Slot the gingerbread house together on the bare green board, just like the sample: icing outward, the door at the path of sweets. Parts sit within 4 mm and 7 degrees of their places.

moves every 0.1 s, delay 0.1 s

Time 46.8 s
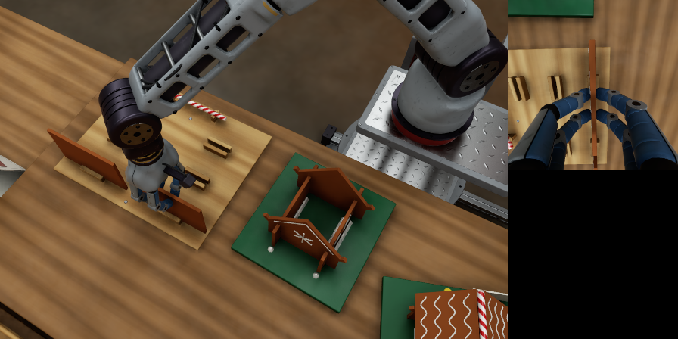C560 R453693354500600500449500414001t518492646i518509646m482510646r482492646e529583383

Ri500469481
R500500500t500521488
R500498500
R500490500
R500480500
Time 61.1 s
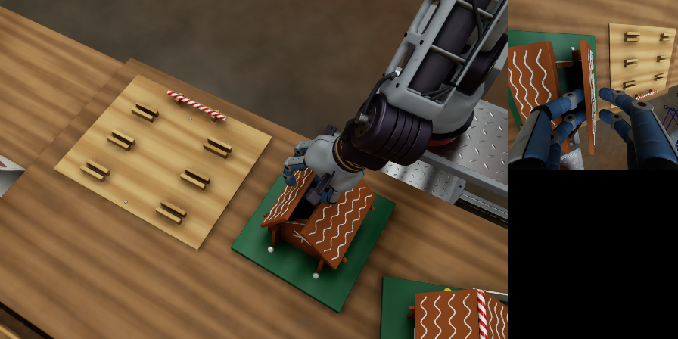C560 R519677351465591521425459552019t518482646i518517646m482517646r482483646e583558394

R503499498t500504499i500495499m500495499r500504499
R506498496t500508497i500489496m500489496r500511496
R508497495t500509497i500488496m500488496r500512496
R508496495t500504499i500495498m500495498r500506498
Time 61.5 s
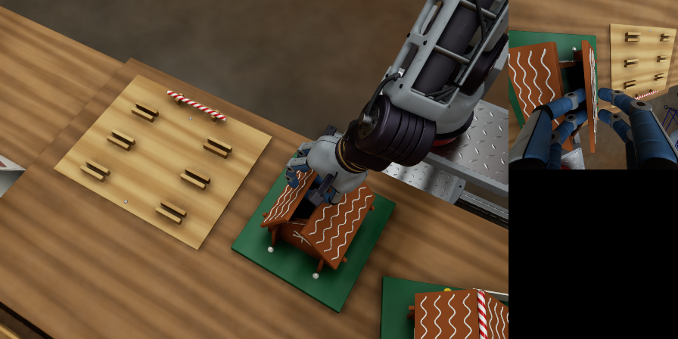C560 R520677350465591521425459551006t518487645i518510644m482510644r482489645e584558394

R507496496t500494502i500509503m500509502r500493502
R507496495t500493502i500511503m500510503r500491502
R505494497500501500500i500509503m500509503r500492503
R497489506498505499500t500499501i500503501m500502501r500498501
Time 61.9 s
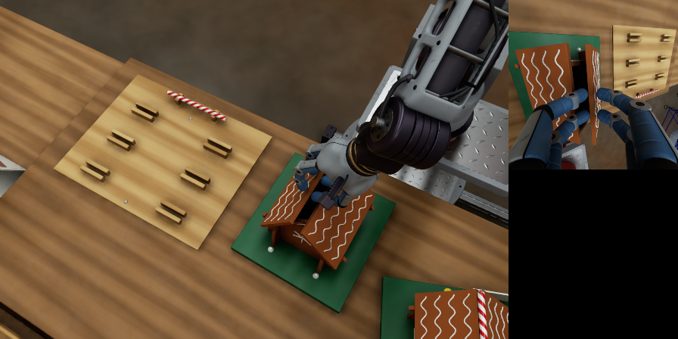C560 R524675348465591521425459552018t518483646i518517646m482517646r482483646e586558395

R487486516495510499500t500501500i500499500
R475498529492516499500
R467512537490521499500
R464519541489524498500
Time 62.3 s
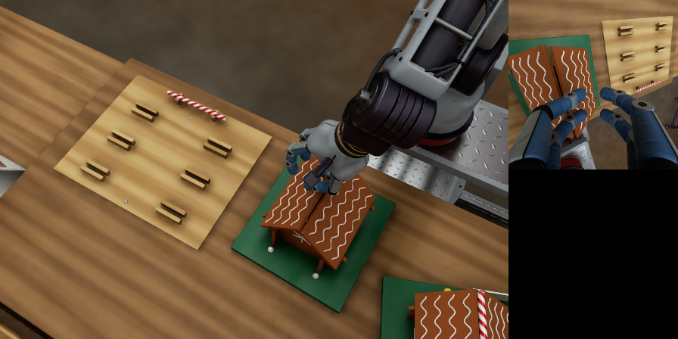C560 R516673357470594519435466568018t518483647i518517647m482518647r482482647e585557400

R464519542490524498500
R464519542491524499500
R464520541491524499500
R463520541492524498500
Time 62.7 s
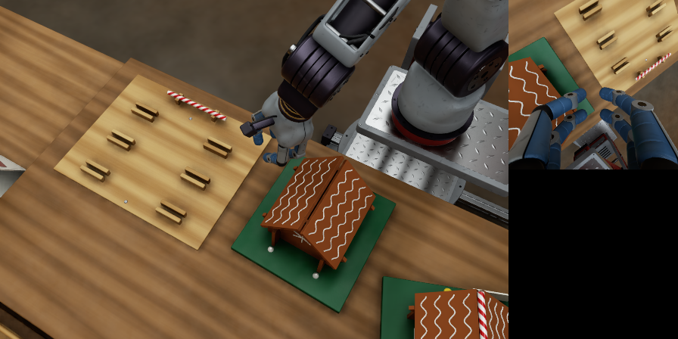C560 R501681375479597513464480591018t518483647i518517647m482518647r482482647e575558400

R463520542493525497500
R464520542493525497500
R464520541493524497500
R463519541494524496500
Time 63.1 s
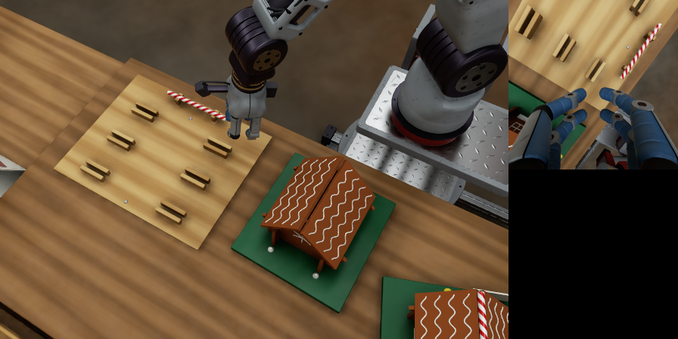C560 R488689392487599508496491600018t518483647i518517647m482518647r482482647e562562402

R463519541495525495500
R464520541496525495500
R466519539496524496500
R473515531497519497500
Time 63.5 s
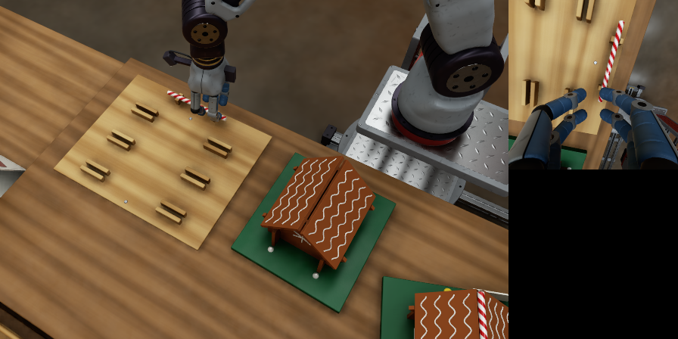C560 R472697410496600503532499595018t518483647i518517647m482518647r482482647e542570409

R482510521499512498500
R491505510500506499500
hold
R500500500
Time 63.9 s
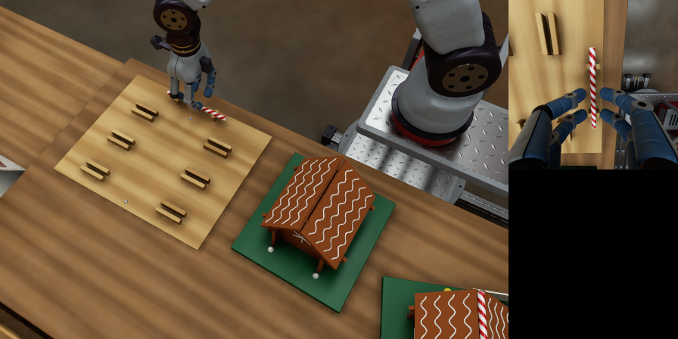C560 R464702420500600500551500586018t518483647i518517647m482518647r482482647e533576414

hold
R500501500
R500508500
R500515500
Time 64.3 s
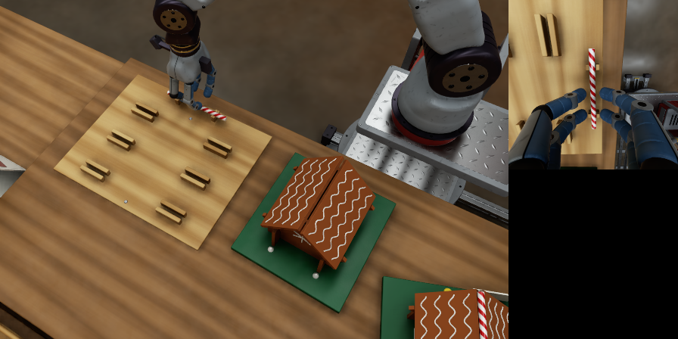C560 R464703420500600500551500586018t518483647i518517647m482518647r482482647e532577414

R500519500
R499518500
R499511500
hold
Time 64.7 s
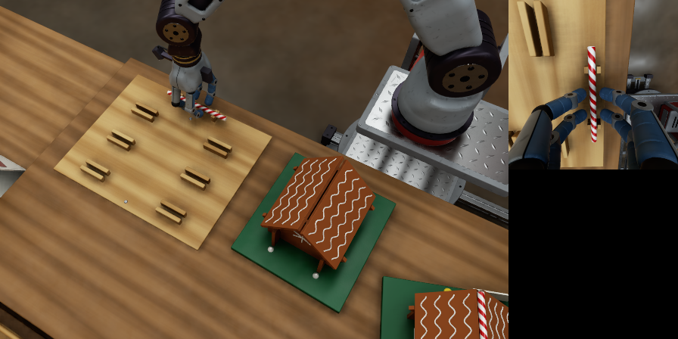C560 R464710420500600500551500586018t518483647i518517647m482518647r482482647e528579414

hold
Rt500502500i500498500m500497500r500503500
Rt500505500i500495500m500494500r500506500
Ri500495500r500506500
Rt500505500i500495500m500494500r500506500
Rt500505500i500494500m500494500r500506500
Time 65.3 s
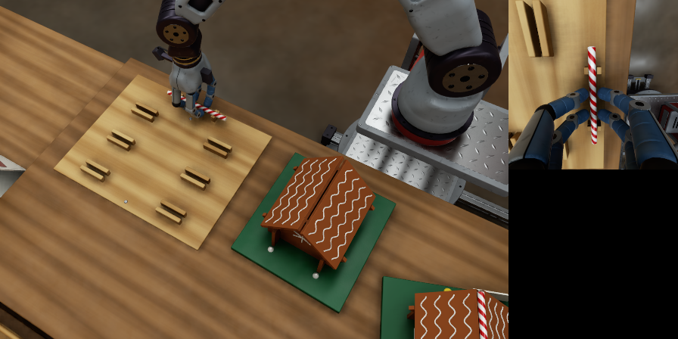C560 R463710420500600500551500586010t518487647i518513647m482513647r482487647e528580414

Rt501500500i500497500m500499500r500501500
Rt500503498i500494497m500494497r500506497
Rt500507496i500490494m500489494r500511494
Rt500510496i500486493m500485493r500515493
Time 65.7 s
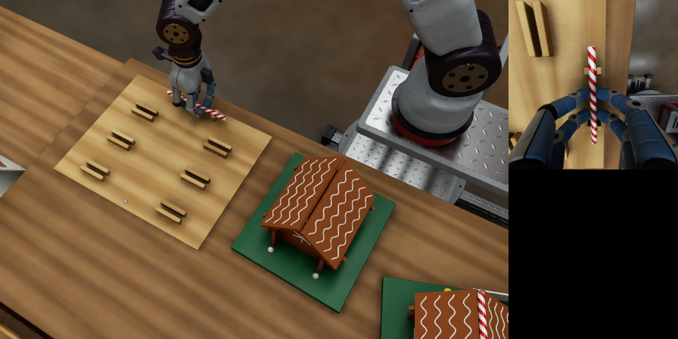C560 R463710420500600500551500586006t518489646i518511646m482511647r482489647e528580414

Ri500487494m500486494
hold
hold
R500491500
R503481497500498500500
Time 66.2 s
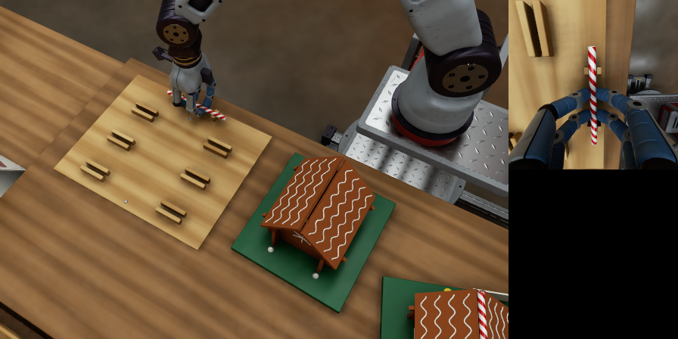C560 R463709420500600500551500586005t519490646i518511646m482510646r482490647e529579414

R514474485500491500500
R525473471500483500500
R533474463500478500500
R536478460500476500500
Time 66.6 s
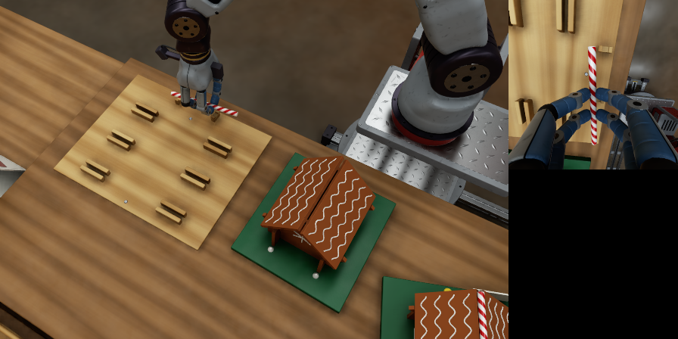C560 R473698409500600500531500595005t519490646i518511646m482510646r482490647e541570409

R537479459500475499500
R537480458499474499500
R537480458499474499500
R537479459500475499500
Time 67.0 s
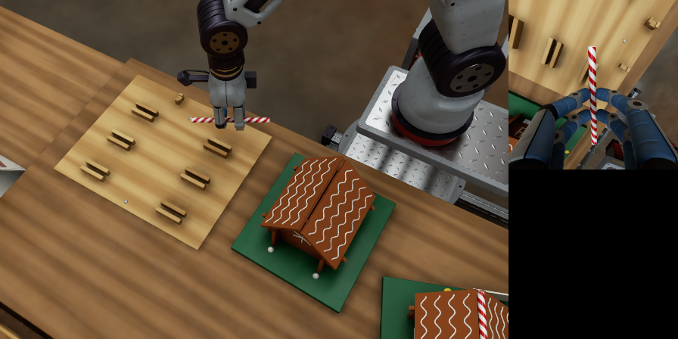C560 R487690393500600500497500600005t519490646i518511646m482510646r482490647e554565404

R537479459500475499500
R537479458499475499500
R536480458499475499500
R537480459499475499500
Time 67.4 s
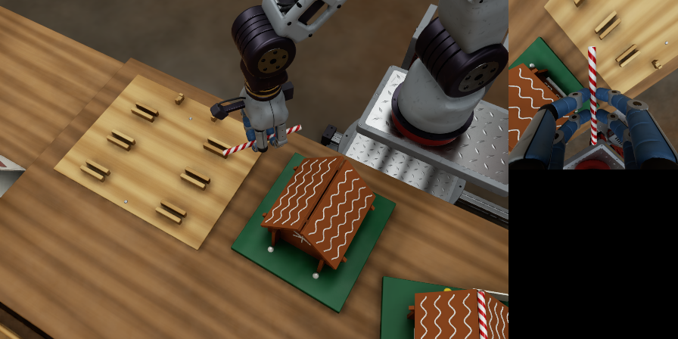C560 R505680372500600501456499590005t519490646i518511646m482510646r482490647e573559400

R537479458499475499500
R537479458499475499500
R536481458499475499500
R534485461499477499500
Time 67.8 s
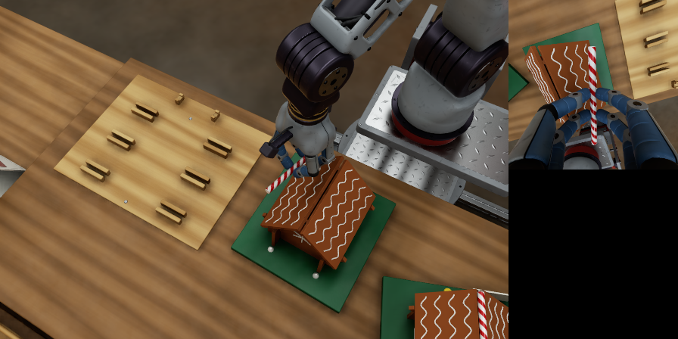C560 R521671354500600500425500567005t519490646i518511646m482510646r482490647e584557401

R523497473500484499500
R511508487500492499500
R503509495
R500503499499500500500
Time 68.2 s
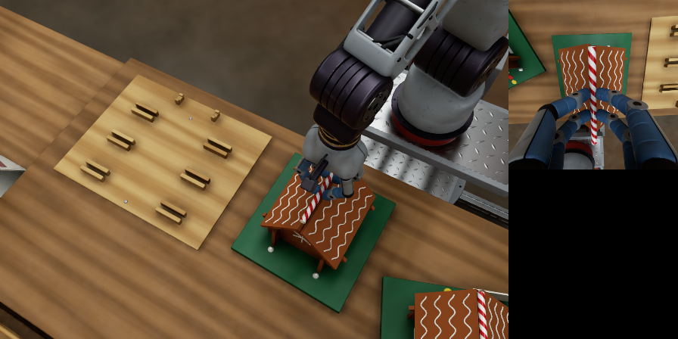C560 R527672346500600501416500554005t519490646i518511646m482510646r482490647e584557399

R499501500
hold
hold
R500503500
R500506500
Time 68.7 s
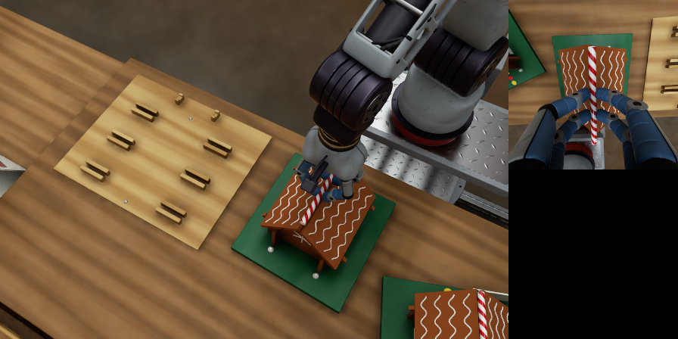C560 R527672346500600500416500554005t519490646i518511646m482510646r482490647e584557399

R500510501
R500511501
R499508500
R499504500
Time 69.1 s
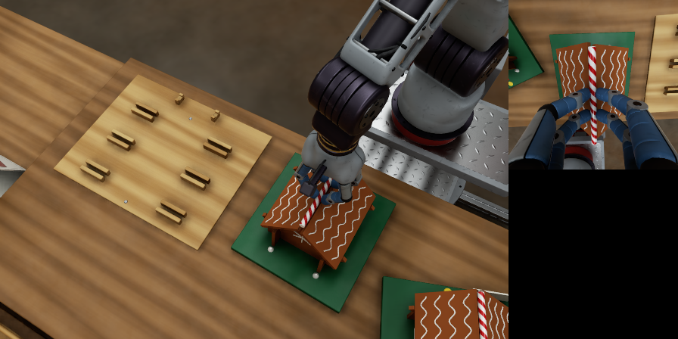C560 R527676346500600500416500554005t519490646i518511646m482510646r482490647e582558397

R500502500
Ri501488495m501487494r501514494
hold
hold
Rt500504498i500494498m500493498r500507497
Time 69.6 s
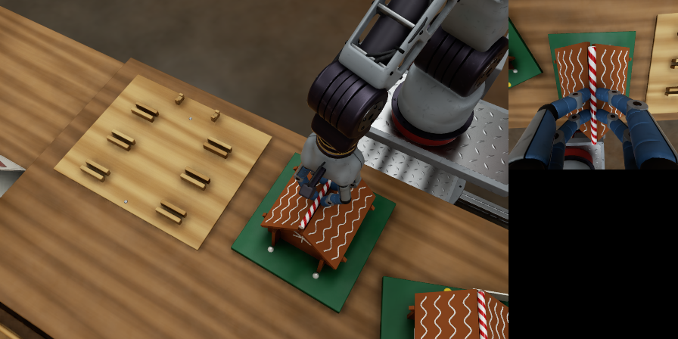C560 R527677346500600500416500554005t519490646i518511646m482510646r482490647e582558397

R500500500t500499500i500499500m500500501r500501500
Ri500501500m500501500r500499500
hold
Rt500499500m500500499r500499500
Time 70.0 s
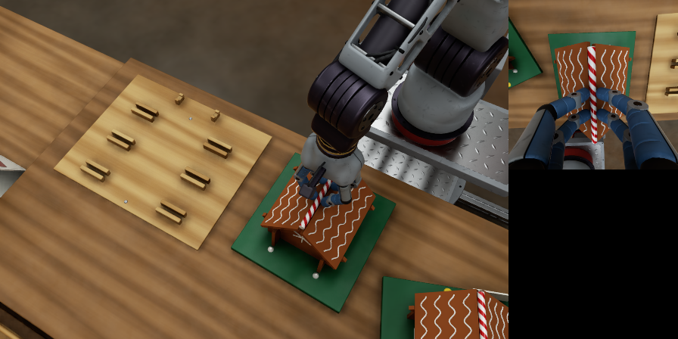C560 R527677346500600500416500554008t519488646i518512647m482512647r482488647e582558397

Ri500501500m500501500
R500499500t500495500i500505500m500505500r500495500
R500498500t500492500i500508500m500508500r500492500
R500493500t500490500i500511500m500511500r500489500
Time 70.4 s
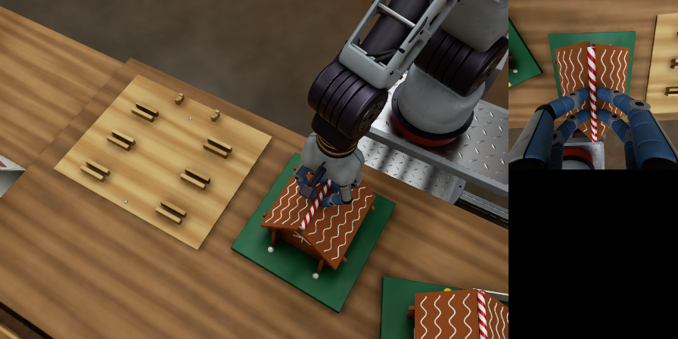C560 R527677346500600500416500554014t519485647i518515647m482515647r482485647e582558397

R500487500t500489500i500512500m500511500r500488500
R500477500t500489500i500512500m500512500r500488500
R500469499t500491500i500510500m500510500r500490500
R500464499i500506500
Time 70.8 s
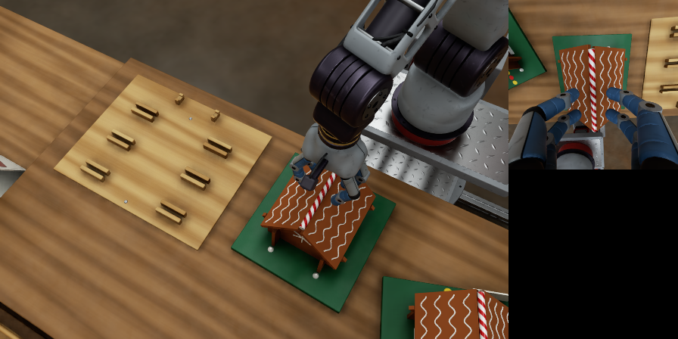C560 R527667346500600500416500554045t518469647i518530647m482530647r482470647e586557401

R500463500
R500464500
R499466500
R499474500
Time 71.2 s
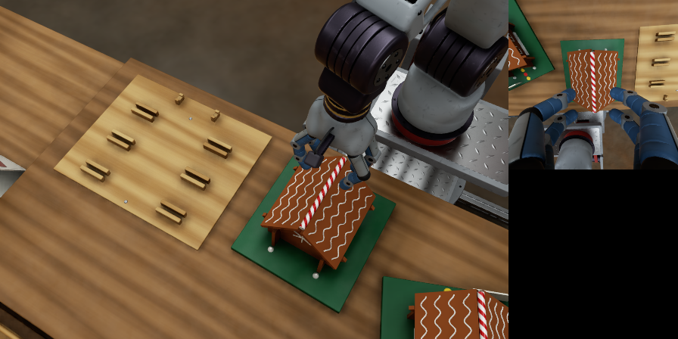C560 R527651346500600500416500554050t518467647i518533647m482533647r482467647e592556406

R500483500
R500492500
hold
hold
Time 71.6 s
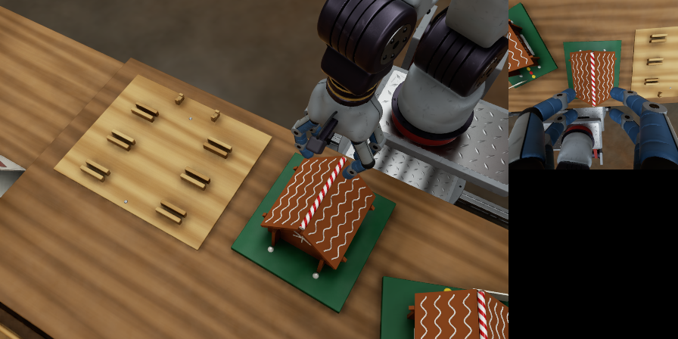C560 R527647346500600500416500554050t518467647i518533647m482533647r482467647e593556407

hold
hold
hold
hold
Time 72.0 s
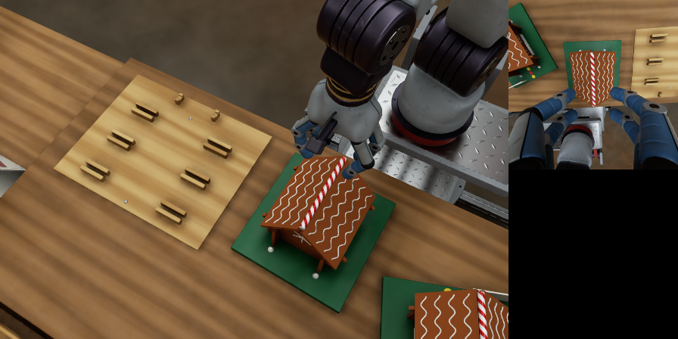C560 R527647346500600500416500554050t518467647i518533647m482533647r482467647e593556407

hold
hold
hold
hold
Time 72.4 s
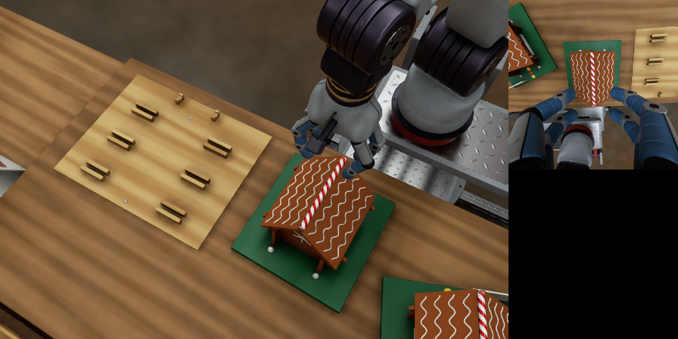C560 R527647346500600500416500554050t518467647i518533647m482533647r482467647e593556407

done
